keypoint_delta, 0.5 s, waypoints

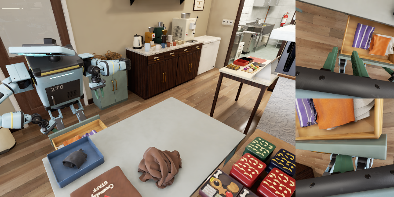R -709 915 978, 50 85 18, -59 48 -65, 0. L -367 639 1094, 11 99 -13, -76 0 -65, 33. Base. Camera 1649, 0 51 86, 100 0 0

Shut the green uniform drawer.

R535505486515495461516492459 L501501500 B500500500
